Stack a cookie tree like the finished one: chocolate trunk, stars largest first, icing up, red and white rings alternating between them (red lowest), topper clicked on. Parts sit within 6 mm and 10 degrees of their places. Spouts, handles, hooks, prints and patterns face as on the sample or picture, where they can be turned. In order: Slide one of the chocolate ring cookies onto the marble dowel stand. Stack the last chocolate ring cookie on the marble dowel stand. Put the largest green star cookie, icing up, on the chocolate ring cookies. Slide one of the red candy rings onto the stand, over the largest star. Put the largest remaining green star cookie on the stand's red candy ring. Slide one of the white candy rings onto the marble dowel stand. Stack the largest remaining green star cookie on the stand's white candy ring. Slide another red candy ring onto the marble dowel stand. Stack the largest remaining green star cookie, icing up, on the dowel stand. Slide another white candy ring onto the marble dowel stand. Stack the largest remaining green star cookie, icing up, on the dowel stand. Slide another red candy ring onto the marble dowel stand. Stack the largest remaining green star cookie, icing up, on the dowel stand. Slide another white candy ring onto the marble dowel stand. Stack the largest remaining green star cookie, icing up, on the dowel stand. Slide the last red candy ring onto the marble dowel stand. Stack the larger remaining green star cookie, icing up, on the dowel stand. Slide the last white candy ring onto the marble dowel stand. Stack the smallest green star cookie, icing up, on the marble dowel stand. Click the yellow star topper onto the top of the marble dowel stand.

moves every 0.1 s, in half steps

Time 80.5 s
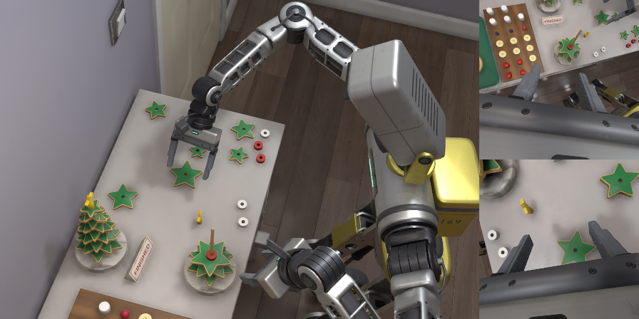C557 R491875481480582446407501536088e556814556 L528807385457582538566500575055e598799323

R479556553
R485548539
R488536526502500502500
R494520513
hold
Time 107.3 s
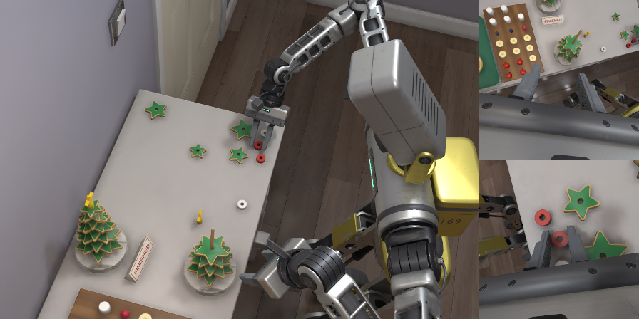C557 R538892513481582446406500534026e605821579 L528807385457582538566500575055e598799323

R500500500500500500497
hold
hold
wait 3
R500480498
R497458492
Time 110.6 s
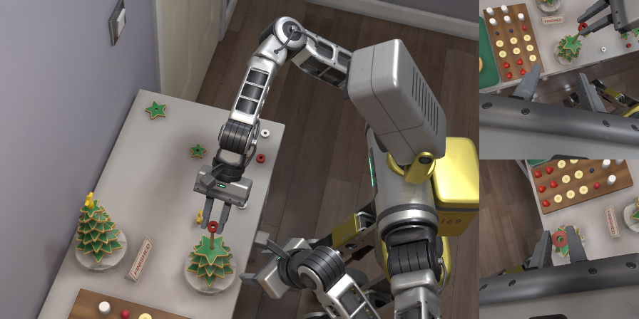C557 R507833418481582446406500533024e544787515 L528807386457582538566500575055e598799323

hold
R500510502
R500520502
R500528502
R502534500
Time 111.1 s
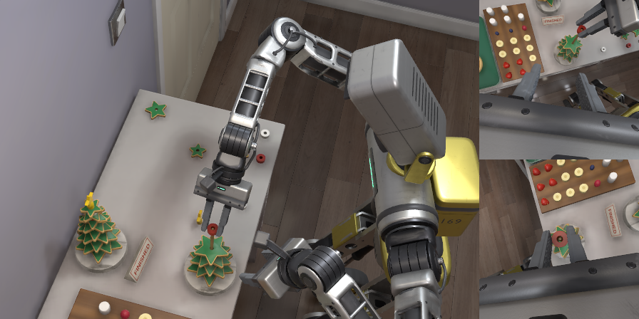C557 R507838419481582446406500534024e543788516 L528807385457582538566500575055e598799323

R500552500
R500570500
R500576500
R500570500
R502552500
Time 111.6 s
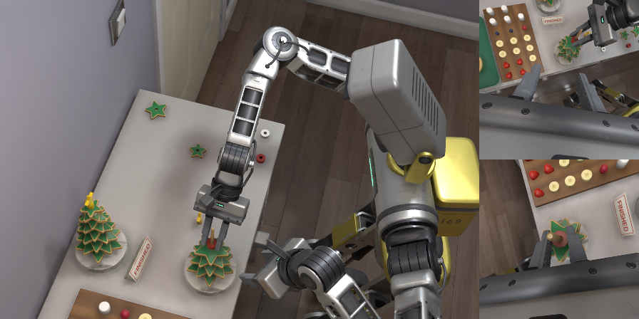C557 R507855419481582446406500533024e540795515 L528807385457582538566500575055e598799323

R502534500
R500516500
hold
hold
R500500502500502500540
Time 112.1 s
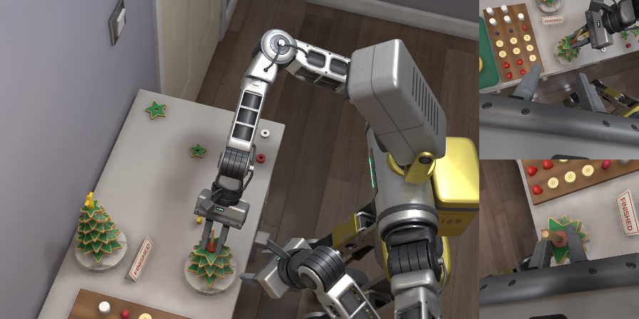C557 R508858419481582446406500534025e540797515 L528807385457582538566500575055e598799323

R500500502500502500540
R500500500500500500536
hold
hold
hold
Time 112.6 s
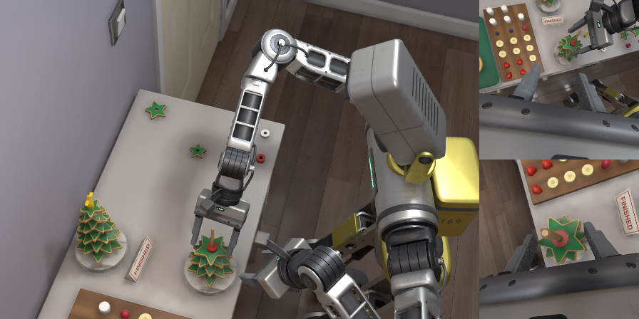C557 R508859419480582446406500534074e540797515 L528807385457582538566500575055e598799323

hold
hold
R501490506
R504474513
R513466536
R522472567e525478569
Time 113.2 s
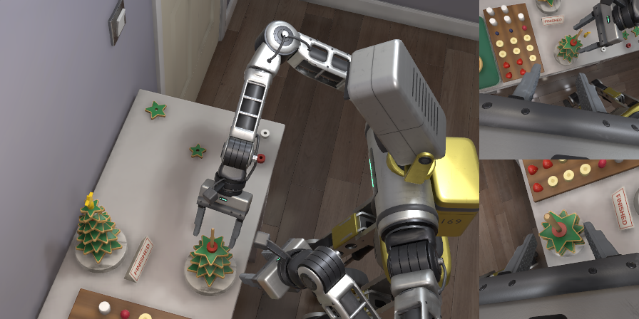C557 R510853424480582446406500534074e541794519 L528807385457582538566500575055e598799323

R524486591500504500500e534480585
R522506600500510500500e538490589
R520520600500514500500e542498588
R520524600500514498500e546506585
R520524600500514498500e549514583
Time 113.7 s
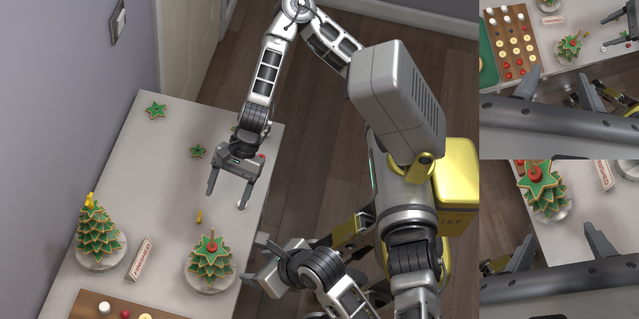C557 R515856451475582448410500544074e552792543 L528807385457582538566500575055e598799323

R518524602502514500500e555518582
R518524602502512500500e563522578
R518524600500512500500e570528575
R518524600500514500500
R518522600502514500500
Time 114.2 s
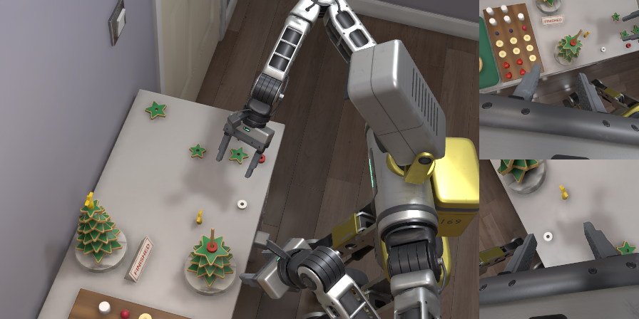C557 R520862479468581452416500555074e570800565 L528807385457582538566500575055e598799323

R520522598502514498500
R518524600500514498500
R518526602500514500500
R518526602502514500500
R517528594502512500500
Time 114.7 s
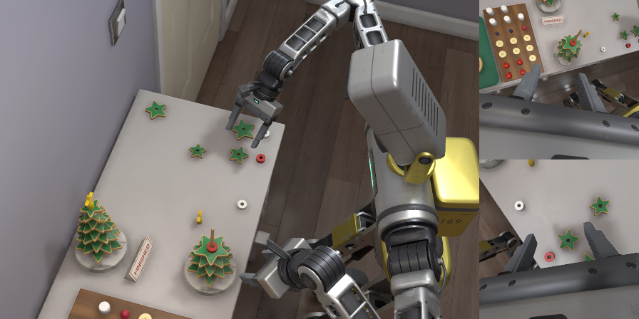C557 R526869506462582456424500565074e597815578 L528806386457582538566500575055e598799323

R516534587500510500500
R513544575500508500500
R512556565
R509556551e531506501
R507546537e516496499
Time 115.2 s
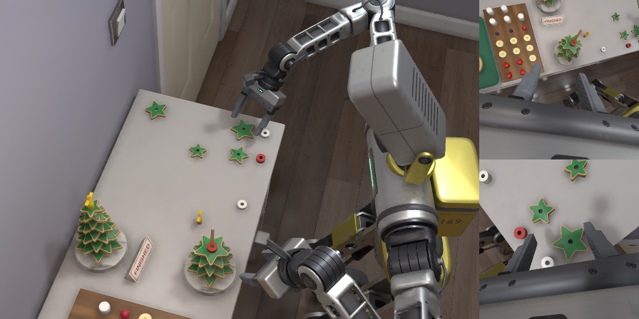C557 R529882524461582458427500568074e614824579 L528806386457582538566500575055e598799323

R504530522e506494501
hold
R500502502
hold
hold
R500514500502500498497
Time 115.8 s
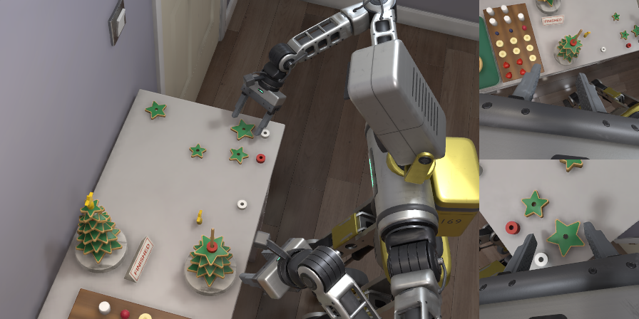C557 R529885526460582458427500568074e615823579 L528807385457582538566500575055e598799323

R498530498502500498496
R498536498500500500500
R500532500500500500497
R502518502500500500500
R500506500500500500497
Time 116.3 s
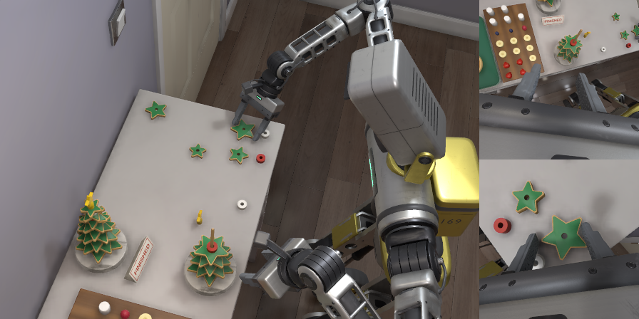C557 R529892526461582458427500568067e611822579 L528807386457582538566500575055e598799323

hold
R500500500500500500497
hold
R500500500500500500497
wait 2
R500500500500500500496
R500500500500500500509
hold
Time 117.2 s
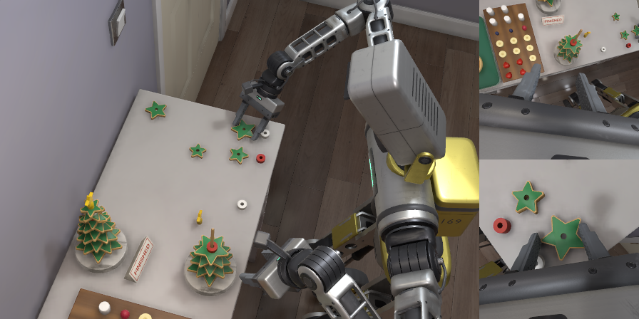C557 R529892526461582458427500568061e611822579 L528807385457582538566500575055e598799323

hold
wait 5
R500478498
R499454492
R494436467500502500500
R487430437500504500500
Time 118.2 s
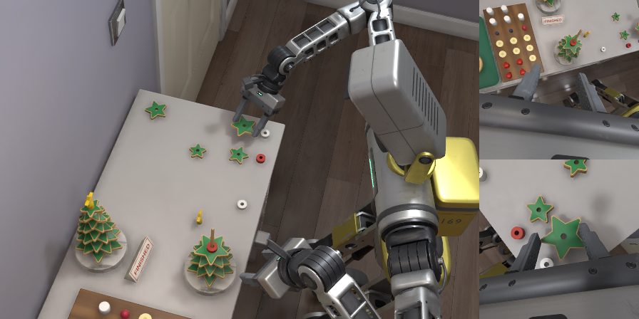C557 R528881521461582459428500569061e612822579 L528806386457582538566500575055e598799323

R483432418500506500500
R481438408498506500500
R481442406498506500500
R481444406500506500500
R481444406500506500500
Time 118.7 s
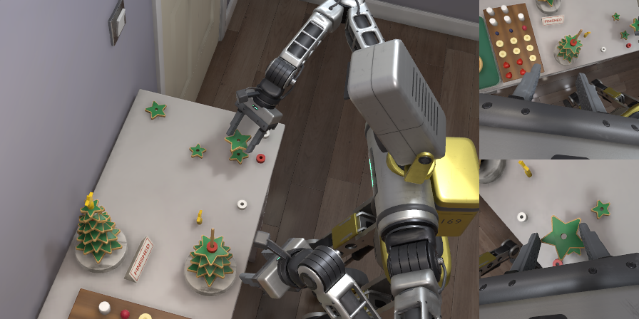C557 R523865496459582461431500573061e591815577 L528807386457582538566500575055e598799323

R481442406498506500500e401452457
R481442406498506500500e405446448
R481444406500506500500e410444441
R481444406500506500500e416446430
R483442406498506500500e428446426
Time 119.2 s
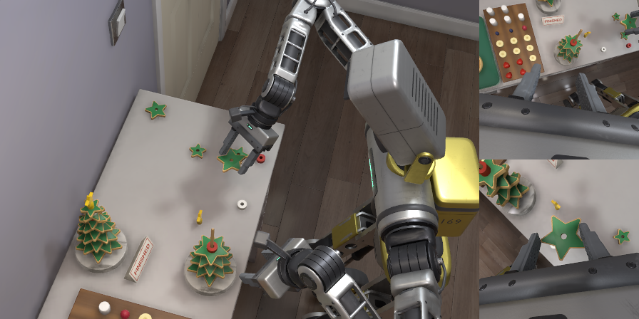C557 R518850470456582464436500576061e565801562 L528807386457582538566500575055e598799323

R483442407498504500500
R481442408500504500500
R481446406500506500500
R481446404498508500500
R480452402498506502500e470458400
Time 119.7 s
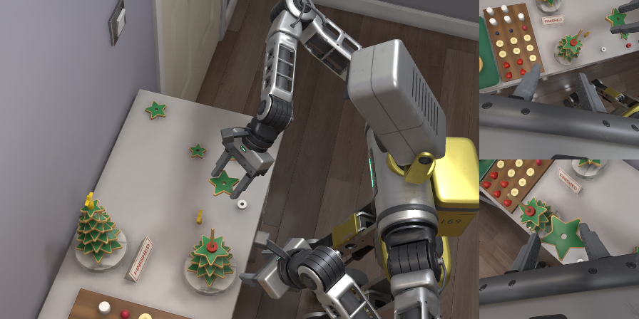C557 R514836447455582465440500580061e550789538 L528807385457582538566500575055e598799323

R480462400500506502500
R479478396500506500500
R480492400
R486508423498502500500
R491516451
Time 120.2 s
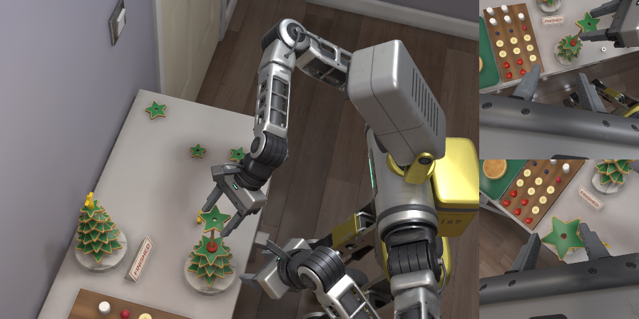C557 R509832420453582467443500582061e545784511 L528807385457582538566500575055e598799323

R494514477
R497506494500500502500
hold
hold
R500508500
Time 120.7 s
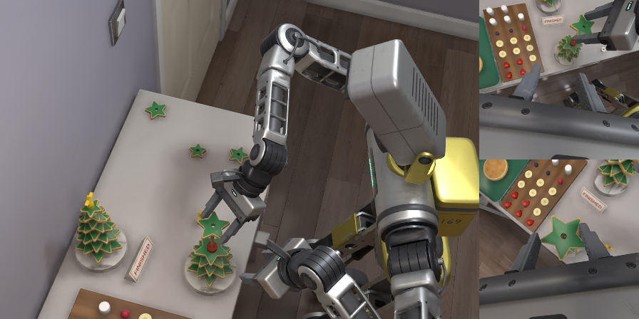C557 R508833419453582468443500582061e544785508 L528807386457582538566500575055e598799323

R500520500
R500526502
R500530502
R500544500
R500560500
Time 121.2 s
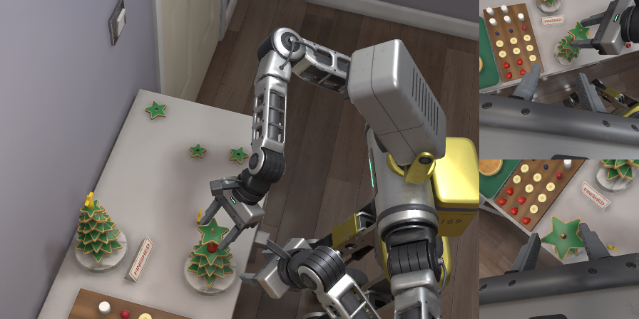C557 R508842419453582468443500582061e542788508 L528807385457582538566500575055e598799323

R500566500e489524496
R500564500e491520494
R500548500
R500530500
R502514500
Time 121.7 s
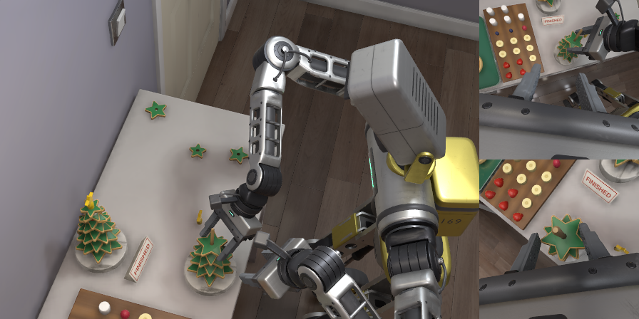C557 R508855419453582468443500582061e540793506 L528807385457582538566500575055e598799323

hold
hold
R500500500
R500500500500500500513
hold
hold
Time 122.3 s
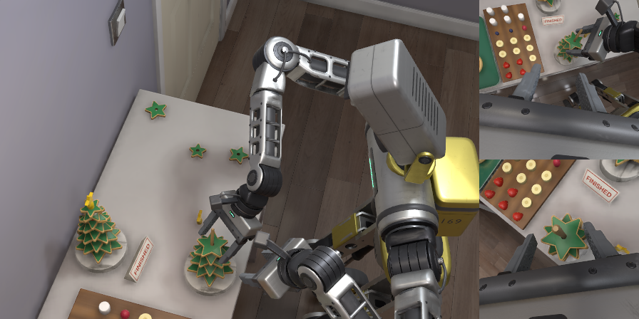C557 R508856419453582467443500582074e540794506 L528807385457582538566500575055e598799323

hold
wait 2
R507480505500500500497
R517458513
R532444529500500500497
R541448548500498498500
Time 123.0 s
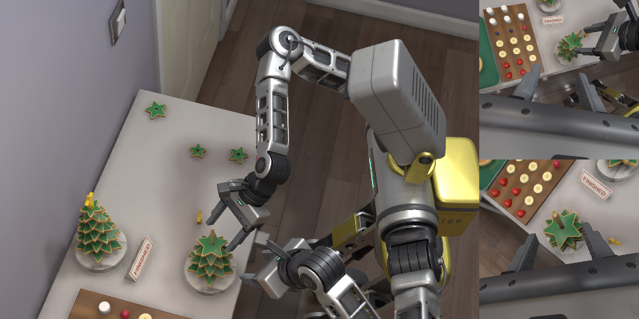C557 R512848422452582467443500582068e542789510 L528807385457582538566500575055e598799323

R537488560500484498497
R526534566500472500500
R521564571500468500497e510538592
R522572575500468500500e519542592
R522572577500468500497
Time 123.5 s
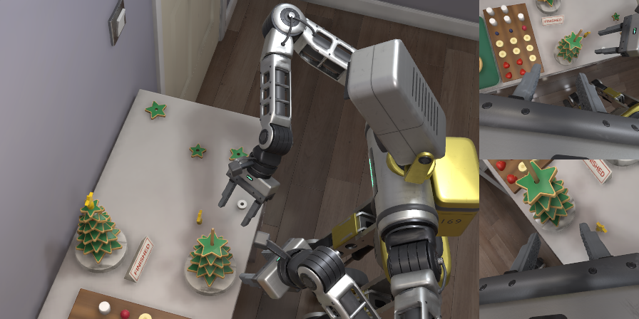C557 R520858442463582456424500565059e546795534 L528807385457582538566500575055e598799323

R522572577500470500500
R519570572502474498497
R518568564502478500500
R516568558500488500497e531536549
R514568554500496500500
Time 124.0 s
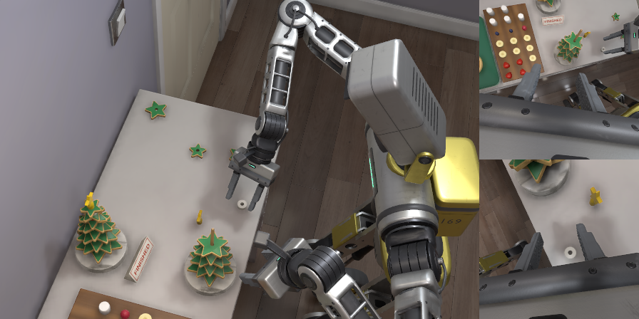C557 R525877460472582450413500550053e555807553 L528806386457582538566500575055e598799323

R510556543500500500497
R508542531
R505524515502500500497
R501508506
R498500500500500500497
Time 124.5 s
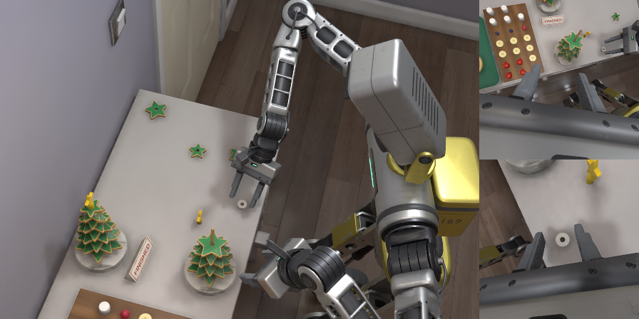C557 R527885466472582450413500549044e558813558 L528807385457582538566500575055e598799323

hold
R500500500500500500497
hold
R500502500500500500497
R500516500
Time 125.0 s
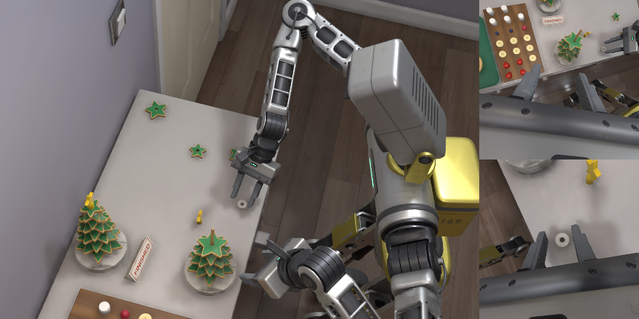C557 R526885466471582450413500549038e558813558 L528807385457582538566500575055e598799323

R500530500500500498497
R500534500
R500530500500500500497
R500518500
R500506500500500500497
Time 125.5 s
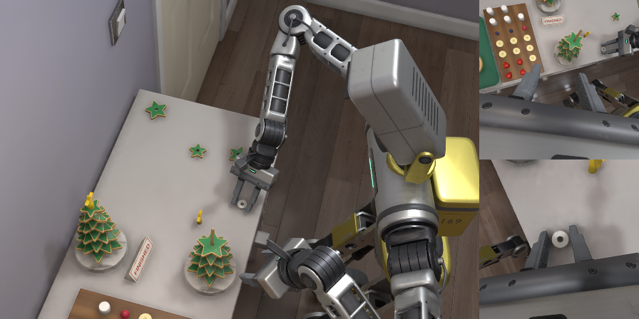C557 R527892466472582450413501549029e557818558 L528807386457582538566500575055e598799323

hold
R500500500500500500497
hold
R500500500500500500497
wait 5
R500480500e502482502
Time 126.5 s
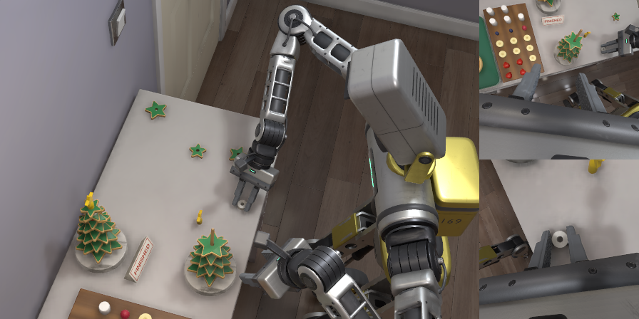C557 R527892466472582450413501549024e557818558 L528807385457582538566500575055e598799323

R499458496e502468502
R493434483e497456492
R486420470e489448482
R482418456502500500500e478448465
R478418447e474450458
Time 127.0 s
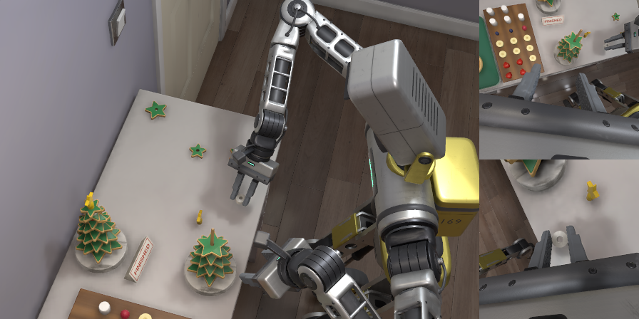C557 R524875460472582450413500550024e555806554 L528806386457582538566500575055e598799323

R478420443e475452454
R476418443e479454453
R476418443e481458453
R478420445e483464452
R476420445e487462451
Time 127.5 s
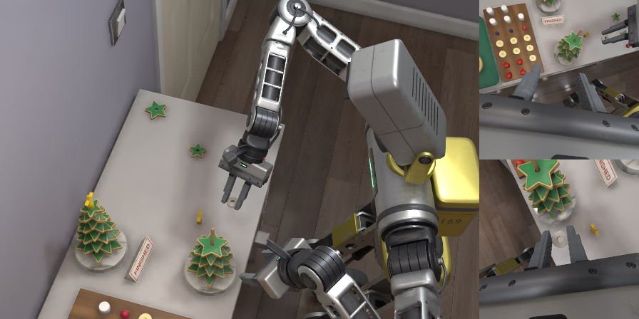C557 R518855446472582451413500549024e550795541 L528807386457582538566500575055e598799323

R476420443
R475422439
R474428436
R471444430
R469462428
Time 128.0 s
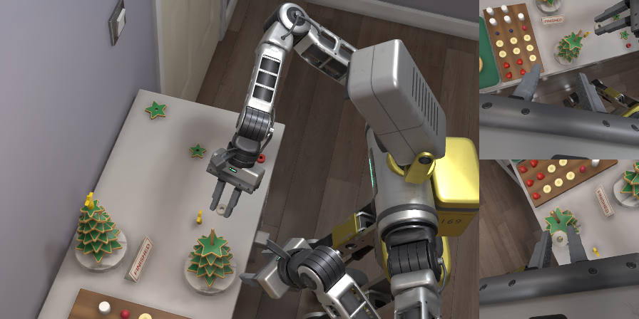C557 R511833428472582451413500549024e546787524 L528807386457582538566500575055e598799323

R476490443
R483512464
R491514483
hold
hold
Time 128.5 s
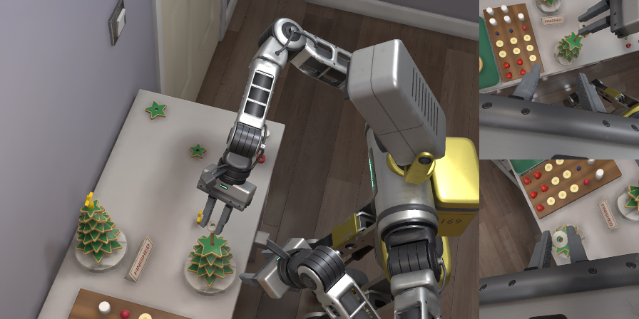C557 R507833419472582450413500549024e543788515 L528807386457582538566500575055e598799323

R500500502500500502500
hold
hold
R500512500
R500524500
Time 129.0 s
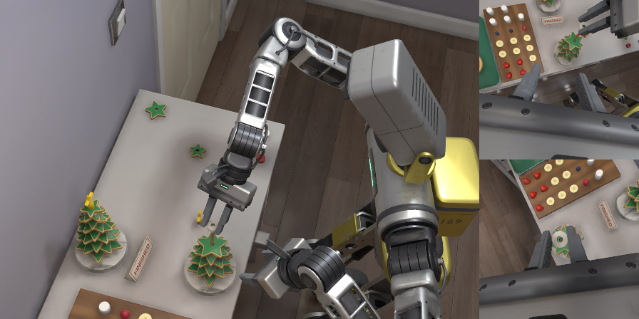C557 R507834419471582451413500549024e543788515 L528807385457582538566500575055e598799323

R500534500
R500542502
R500560502
R500572500
R500562500e493516495
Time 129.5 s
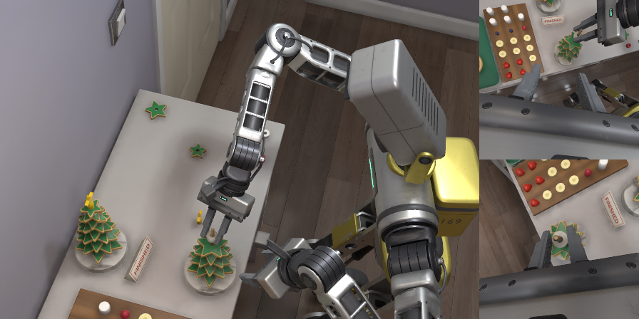C557 R507848419472582451413500549024e541793515 L528807385457582538566500575055e598799323

R500542500e495510497
R500518500
hold
hold
R502500500500502500540
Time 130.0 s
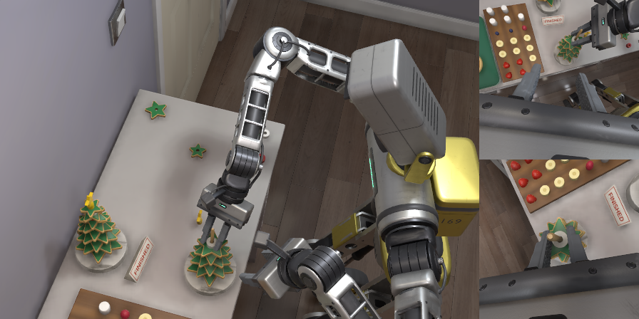C557 R507853419471582451413500550024e540795515 L528807385457582538566500575055e598799323

R500500500498502500540
R500500500500500500540
R500500500500500500511
R502496500
R506482509
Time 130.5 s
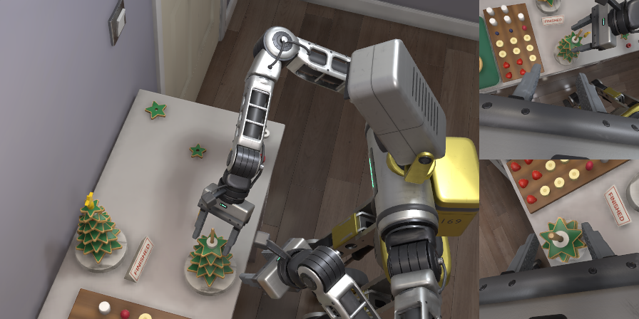C557 R507853419471582450413500550068e540794515 L528807385457582538566500575055e598799323

R510468525
R518468554
R518480580
R498496592500510500500
R476514594500520498500
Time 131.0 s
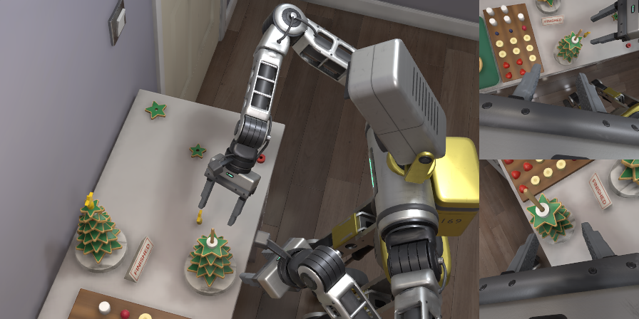C557 R509848437468582452416500554068e545792530 L528806386457582538566500575055e598799323

R462522594500522498500e528508566
R458524597502520500500
R458524597502520500500
R460526596500520500500
R461524598500520500500
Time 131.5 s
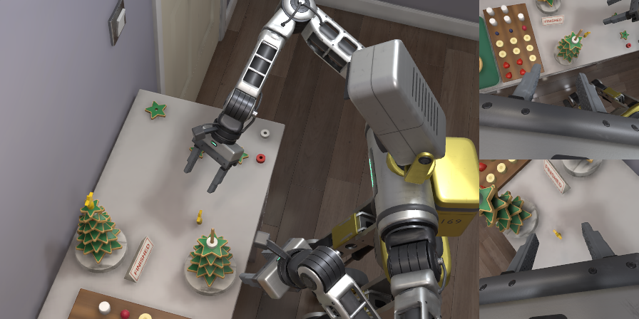C557 R498854463460582458428500570068e553796547 L528807385457582538566500575055e598799323

R461524598502520500500
R458522597500520500500e532514541
R458524597500520500500
R461522598500520500500
R461524598500522500500
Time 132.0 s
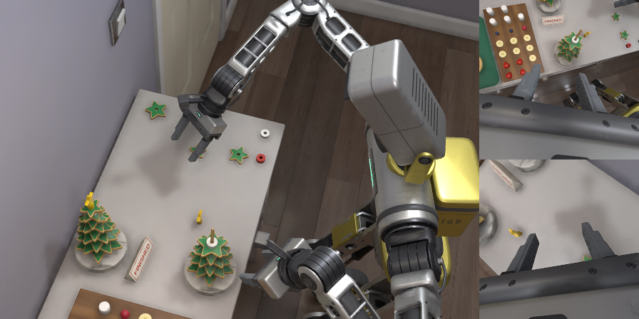C557 R487861490453582467442501582068e562802559 L528807385457582538566500575055e598799323

R461524598500522500500
R460524596502520500500
R460522596502520500500e515510514
R461524598500520500500
R459522599500520502500
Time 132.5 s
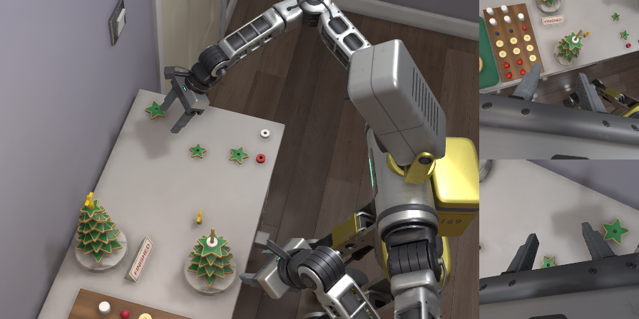C557 R477867517448582476459501591068e567807564 L528807385457582538566500575055e598799323

R460526596500520500500
R465530588500518500500
R471538574500514500500
R475548563
R477556555
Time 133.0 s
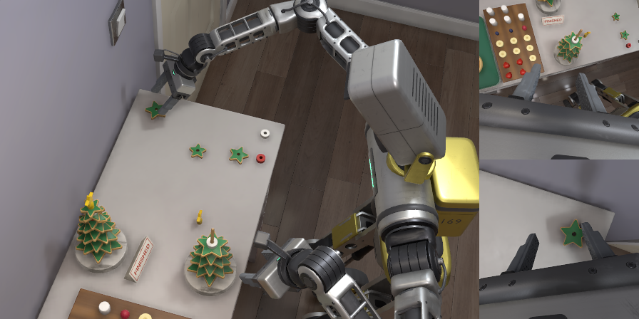C557 R468878538446582482470501595068e566813565 L528807385457582538566500575055e598799323

R483552542500502502500
R489538528
R495520515
R499506504502500500500
hold
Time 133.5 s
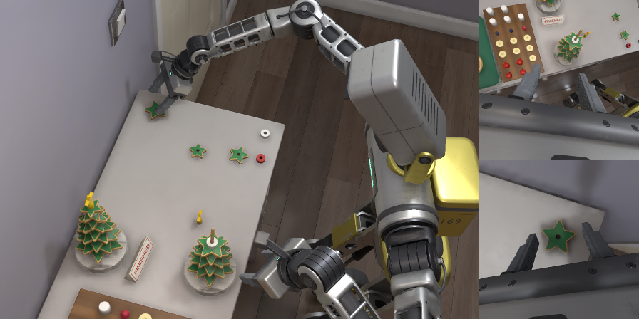C557 R466885544445582483471500596068e564818564 L528807386457582538566500575055e598799323

hold
R498516498500500500497
R496530499500500500496
R498536498
R500530500500500500497
